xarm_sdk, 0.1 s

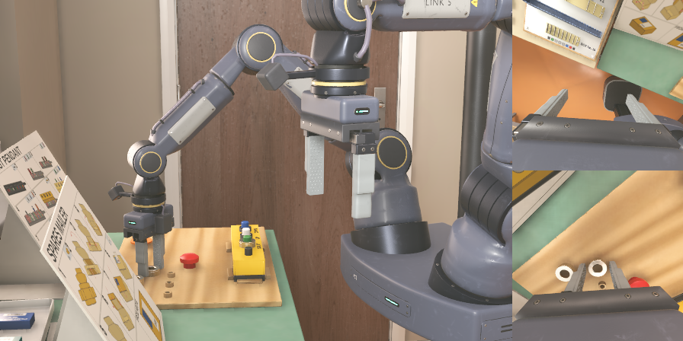R 533 -288 29, 0 0 -100, -75 -67 0, 44. L 449 369 317, 0 0 -100, 0 -100 0, 110. Base. Camera 841 1131 523, -35 -92 -20, -93 36 0
right.set_servo_cartesian([532.6, -288.2, 28.8, 179.8, 0.1, -48.2])
right.set_gripper_position(337)
left.set_servo_cartesian([449.5, 369.0, 317.3, 179.9, 0.1, 0.0])
left.set_gripper_position(850)
base.move(0.0, 0.0, 0.0)

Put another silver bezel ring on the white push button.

right.set_servo_cartesian([532.5, -288.0, 27.9, 180.1, -0.2, -48.2])
right.set_gripper_position(28)
left.set_servo_cartesian([449.4, 369.1, 317.3, 179.9, 0.2, 0.0])
base.move(-0.2, -0.1, 0.0)
